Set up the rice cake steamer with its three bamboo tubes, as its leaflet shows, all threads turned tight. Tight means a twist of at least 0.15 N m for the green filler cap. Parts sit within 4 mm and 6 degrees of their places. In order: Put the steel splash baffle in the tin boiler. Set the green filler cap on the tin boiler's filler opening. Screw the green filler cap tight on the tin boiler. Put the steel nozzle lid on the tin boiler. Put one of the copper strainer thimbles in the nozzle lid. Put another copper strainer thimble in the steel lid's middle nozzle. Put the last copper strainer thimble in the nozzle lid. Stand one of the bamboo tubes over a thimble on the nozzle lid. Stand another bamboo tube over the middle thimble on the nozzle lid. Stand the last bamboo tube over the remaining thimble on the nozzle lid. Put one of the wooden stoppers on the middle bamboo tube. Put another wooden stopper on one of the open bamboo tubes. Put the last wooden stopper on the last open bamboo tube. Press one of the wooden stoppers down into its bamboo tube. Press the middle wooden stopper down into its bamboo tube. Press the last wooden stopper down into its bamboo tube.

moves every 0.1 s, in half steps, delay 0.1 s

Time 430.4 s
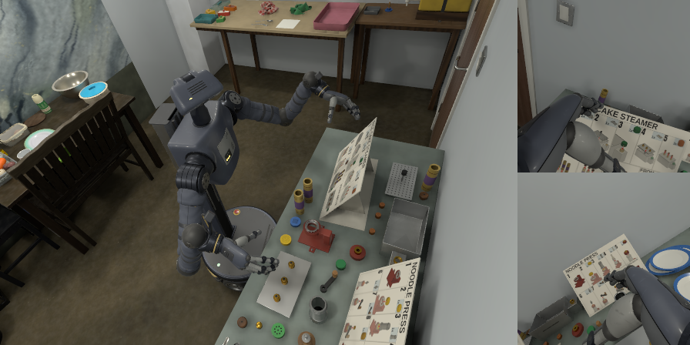C547 R475703357582544538543499410096t515488623i521606624m504606625r487607622l472604602e392756374 L559705499505558419400501495096t515512623i521394624m504394625r487393622l472396602e497746564

hold
R500496500 L500498500
R500490500e500490500 L500490500e500490500
R500482500e500482503 L500480500e500480500
R499472501e500472503 L500472500e500472500
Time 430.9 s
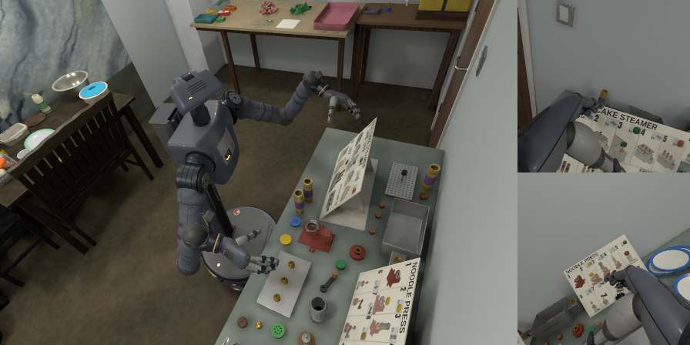C547 R475702357582544538543499410096t515488623i521606624m504606625r487607622l472604602e392755373 L559703499505558419400501495096t515512623i521394624m504394625r487393622l472396602e497745564

R499464501e499464501 L499464501e500464500
R500456500e500456497 L500456500e500458500
R500450500e501452493 L500448500e504452498
R500448500e502452491 L500448500e506452500
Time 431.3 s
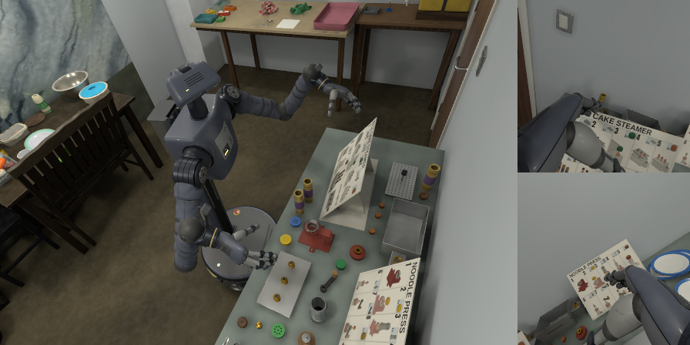C547 R475693357582544538543499410096t515488623i521606624m504606625r487607622l472604602e392748373 L559695499505558419400501495096t515512623i521394624m504394625r487393622l472396602e497737564

R500454500e501456496 L500456500e503456500
R500460500e500460500 L500462500e500460500
R500460500e500460500 L499460501e500460500
R500462500e500462503 L499462501e500462500
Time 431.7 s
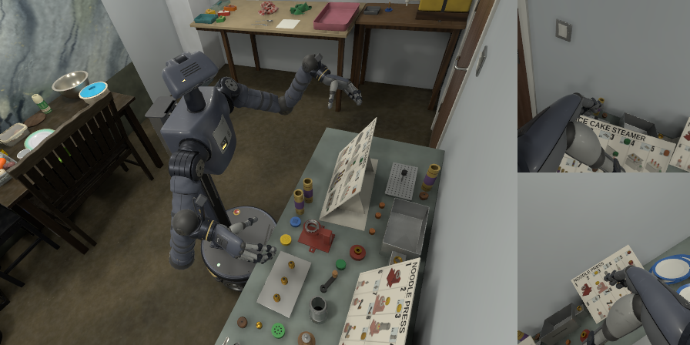C547 R475683357582544538543498410096t515488623i521606624m504606625r487607622l472604602e393738372 L559685499505558419400501495096t515512623i521394624m504394625r487393622l472396602e498727564

R500460500e500460500 L500460500e500460500
R499462501e499462501 L500460500e500460500
R499462501e500462503 L500462500e500462500
R500460500e500460500 L500460500e500460500
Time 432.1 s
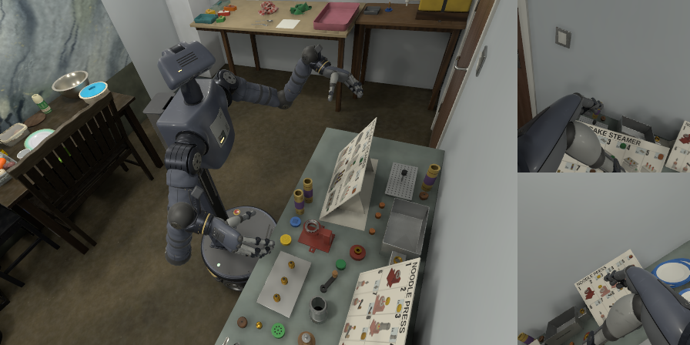C547 R475674357582544538543499410096t515488623i521606624m504606625r487607622l472604602e393729372 L559676499505558419400501495096t515512623i521394624m504394625r487393622l472396602e498718564

R500460500e500460500 L500460500e500460500
R500462500e499462501 L500462500e499462501
R500460500e500460500 L500460500e500462500
R500460500e500460500 L500462500e499462499
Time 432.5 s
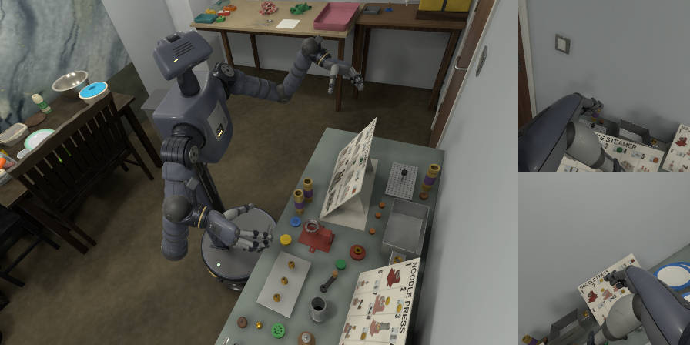C547 R475666357582544538543499410096t515488623i521606624m504606625r487607622l472604602e393720372 L559667499505558419400501495096t515512623i521394624m504394625r487393622l472396602e498709564

R500460500e501460501 L500460500e500460500
R500460500e500460503 L500460500e500460500
R500460500e500460503 L499460501e499460501
R499460501e499460501 L499460501e499460501
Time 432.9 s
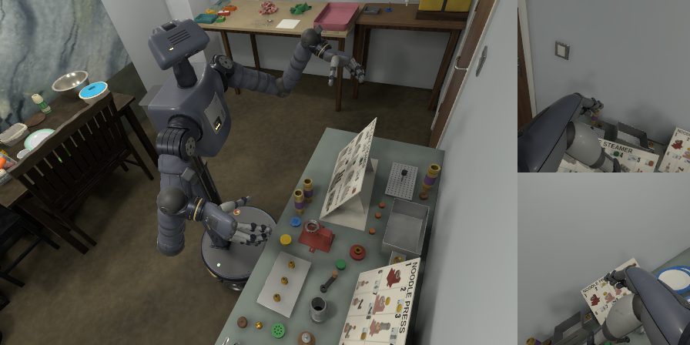C547 R475656357582544538543499410096t515488623i521606624m504606625r487607622l472604602e393711372 L559658499505558419400501495096t515512623i521394624m504394625r487393622l472396602e498700564

R499458501e500460500 L500458500e500458500
R500458500e500458500 L500458500e501458499
R500458500e500458500 L500458500e500458500
R500460500e500458500 L500458500e500460500
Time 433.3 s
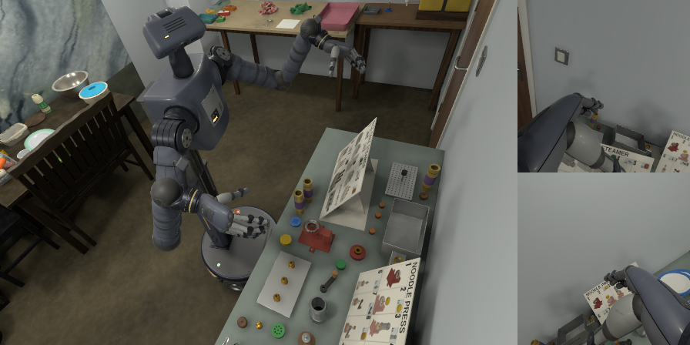C547 R475647357582544538543499410096t515488623i521606624m504606625r487607622l472604602e393702372 L559649499505558419400501495096t515512623i521394624m504394625r487393622l472396602e498691564

R500464500e499462504 L500464500e497462500
R500472500e498470511 L500472500e493468502
R500480500e498480509 L500482500e493478502
L499490501
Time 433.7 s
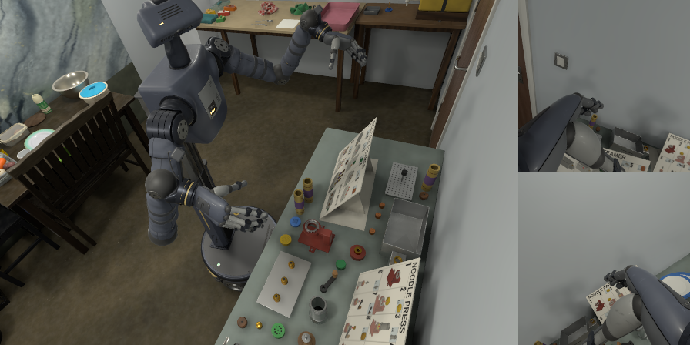C547 R475640357582544538543499410096t515488623i521606624m504606625r487607622l472604602e392694373 L559642499505558419400501495096t515512623i521394624m504394625r487393622l472396602e497683564

hold
R500498500
hold
hold
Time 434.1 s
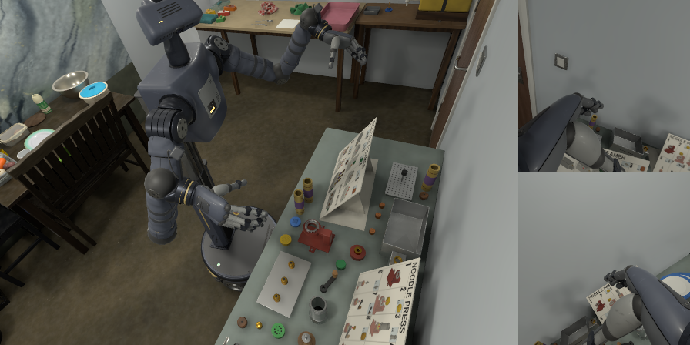C547 R475640357582544538543499410096t515488623i521606624m504606625r487607622l472604602e392693374 L559641499505558419400501495096t515512623i521394624m504394625r487393622l472396602e497682564

hold
B505500494
B517500482
L505502497 B532499466
R512504492 L514506491 B545498453
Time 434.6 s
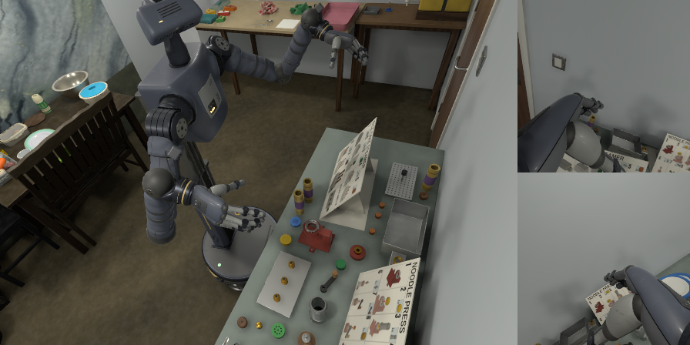C547 R473639356583543536541498409096t515488623i521606624m504606625r487607622l472604602e393693373 L560640496503558419400501497096t515512623i521394624m504394625r487393622l472396602e502682561

R514508489 L517508485 B553497445
B557497442
B554497444
B547498451
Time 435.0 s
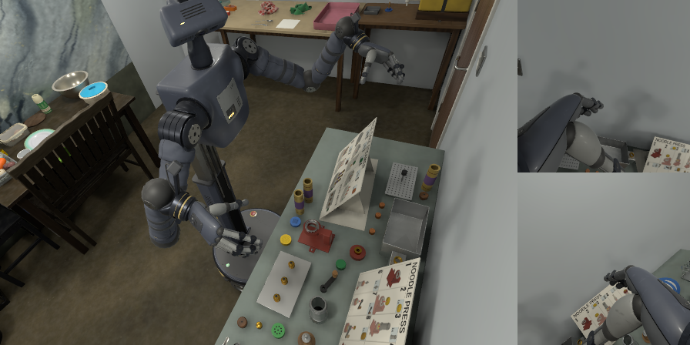C547 R474640338587544522525499403096t515488623i521606624m504606625r487607622l472604602e395693370 L583642462490558419401500513096t515512623i521394624m504394625r487393622l472396602e533682537

B536499463
R492494507 L491494509 B523499477
B508500489
R496496509 L495496511 B500500488
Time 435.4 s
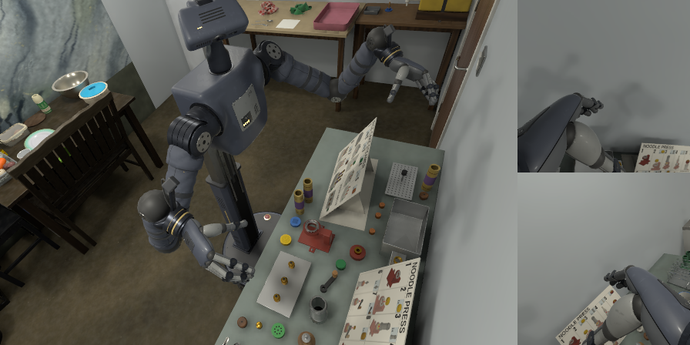C547 R471640325589544512514499401096t515488623i521606624m504606625r487607622l472604602e397693367 L594642435480559422403500525096t515512623i521394624m504394625r487393622l472396602e554682517

B499500474
R492496503 L492496503 B500500456
R497502492 L498500490 B500500443
B500500435
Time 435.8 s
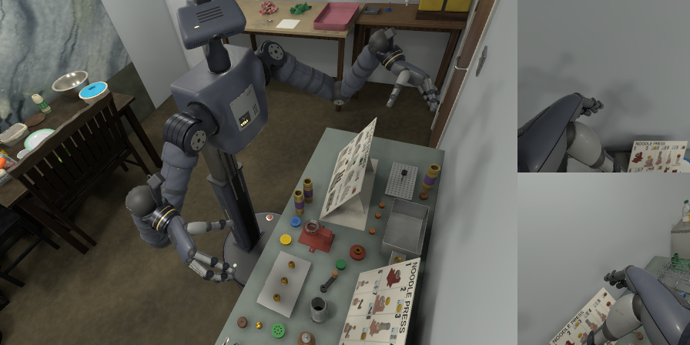C547 R460639326590544505506498400096t515488623i521606624m504606625r487607622l472604602e389693370 L590641427475558423405501532096t515512623i521394624m504394625r487393622l472396602e557682509

L500500494 B500500433
B500500437
R496496507 B500500445
B500500457
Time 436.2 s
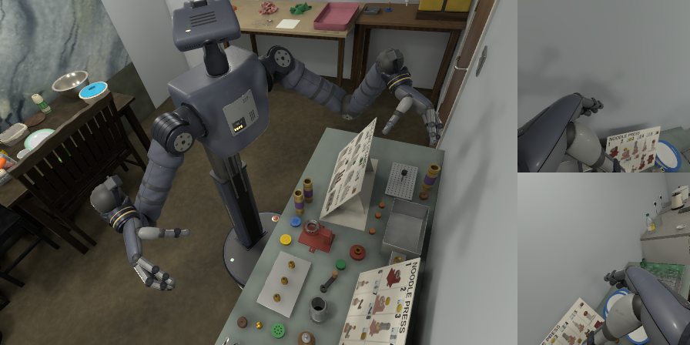C547 R430640323589544487486499401096t515488623i521606624m504606625r487607622l472604602e370693383 L578641396460559430413500550096t515512623i521394624m504394625r487393622l472396602e562682485

R504500500 B500500472
L506502501 B500500488
R508500499
R506498502
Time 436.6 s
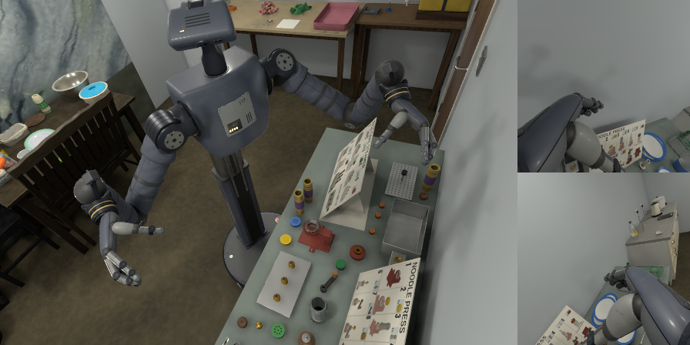C547 R416640326588543479477499403096t515488623i521606624m504606625r487607622l472604602e362693390 L570641384453559434418501558096t515512623i521394624m504394625r487393622l472396602e563682474

hold
hold
hold
hold
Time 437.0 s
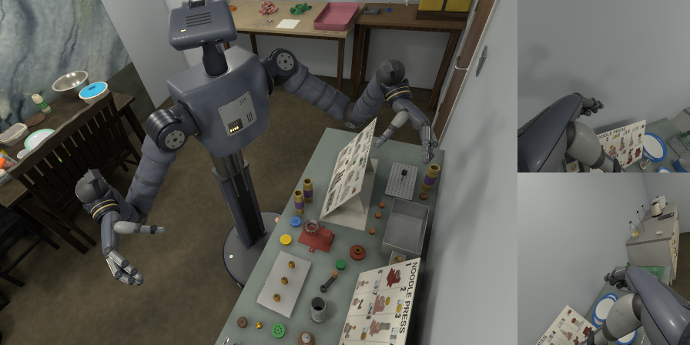C547 R417639326588544479477498403096t515488623i521606624m504606625r487607622l472604602e362693390 L571641385453558433418501558096t515512623i521394624m504394625r487393622l472396602e563682474

hold
hold
hold
E502500
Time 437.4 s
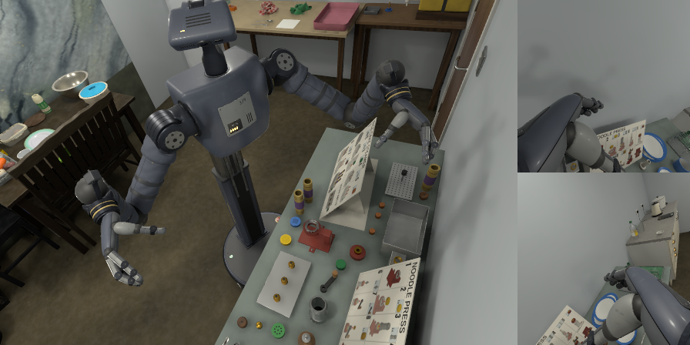C547 R417640326588544479477499403096t515488623i521606624m504606625r487607622l472604602e362693390 L571641385453558434418501558096t515512623i521394624m504394625r487393622l472396602e563682474

E517503
E545509
E579516
E609522
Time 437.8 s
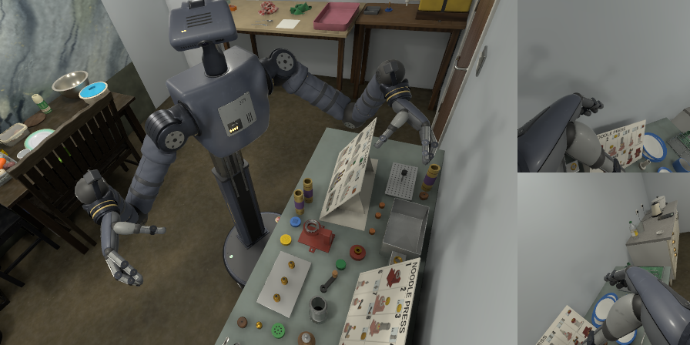C547 R417640326588544479477499403096t515488623i521606624m504606625r487607622l472604602e362693390 L571641385453558434418501558096t515512623i521394624m504394625r487393622l472396602e563682474

E629526
E635527
E626526
E603521
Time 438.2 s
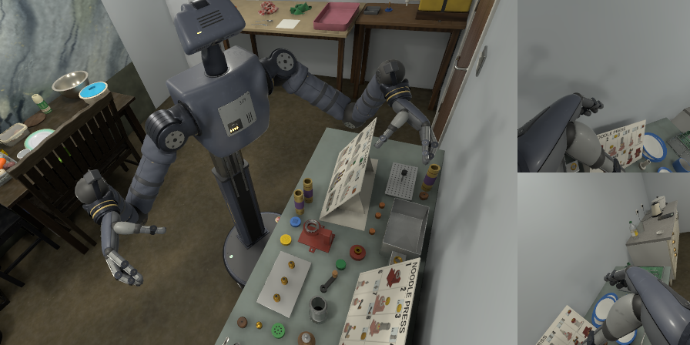C547 R417640326588544479477498403096t515488623i521606624m504606625r487607622l472604602e362693390 L571641385453558434418501558096t515512623i521394624m504394625r487393622l472396602e563682474

E569514
hold
hold
hold
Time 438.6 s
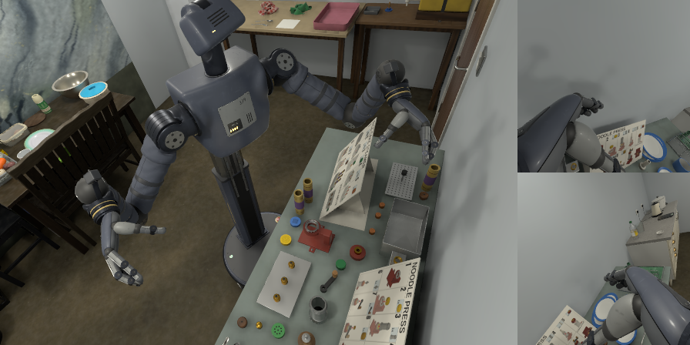C547 R417640326588544479477499403096t515488623i521606624m504606625r487607622l472604602e362693390 L571641385453558434418501558096t515512623i521394624m504394625r487393622l472396602e563682474

hold
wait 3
Lm500502500
Li498500500m500519499r500511501l500502501
Li496500500m500544485r500542494l502524507
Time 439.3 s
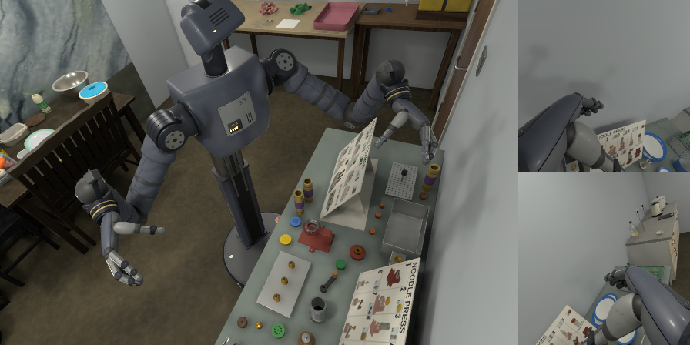C547 R417640326588544479477499403096t515488623i521606624m504606625r487607622l472604602e362693390 L571641385453558434418501558096t515512623i521394624m504395625r487393622l472396602e563682474

Li495500500m502555462r502563467l506554496
Lm502541456r503551448l507561468
Li498500500m502517469l505539455
Lm501504487l501511465
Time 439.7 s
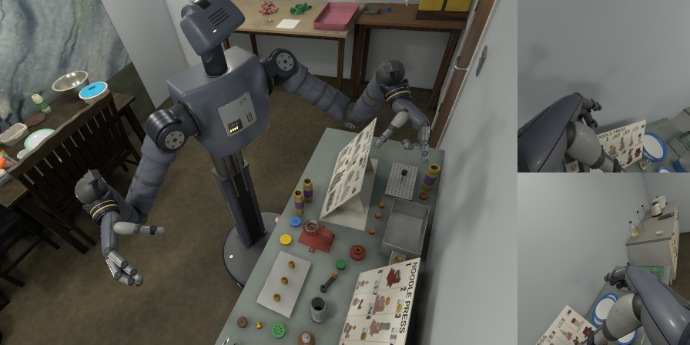C547 R417640326588544479477499403096t515488623i521606624m504606625r487607622l472604602e362693390 L571641385453558434418501558072t515512623i516396624m506455585r490460581l478459586e563682474

Lm500501494l500499484
Lt500499500i500501500m500500496r500499495l500499494
L505510509502504496500t500491501i500509501m500500497
L513528522505512492500t500487501i500511501
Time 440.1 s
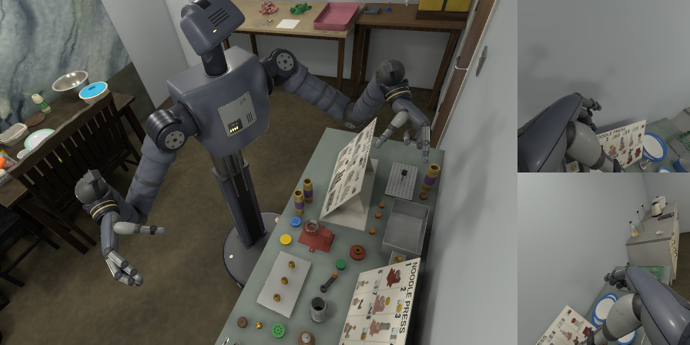C547 R417640326588544479477499403096t515488623i521606624m504606625r487607622l472604602e362693390 L571641385453559434419501558070t515511623i516396624m506456575r490460568l478461561e563682474

L524548537509518488500t500485501i500515501
L532562549511524484500t500487500i500514500
L535568554512528481500t500487500i500513500
L535570554512528481500t500486500i500512500
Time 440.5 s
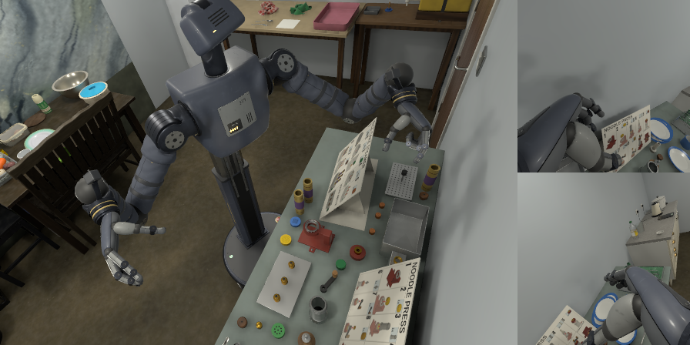C547 R417640326588544479477499403096t515488623i521606624m504606625r487607622l472604602e362693390 L576653394451568446429504570043t515494624i516415625m506456575r490460566l478461560e563684484

L535570554512528481500t500487500i500512500
L534570552514530480500t500490500i500505500
L534570552514530480500t500498500i500505500
L532570553514528480500t500498500
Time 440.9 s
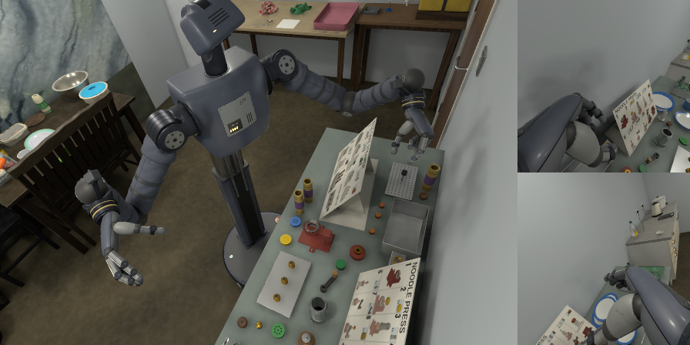C547 R417640326588544479477499403096t515488623i521606624m504606625r487607622l472604602e362693390 L584669407452580464447506584023t515479624i516426625m506456575r490460566l478461560e563685496

L533570555513528478500i500504500l500500499
L533572555511528479500t501487497i501513497m500500497r500500497l501499498
L532572553511528479500t500496499i500504499m500500499r500500499l500500499
L532572553511528479500t499502500i499497500m500500501e496500524
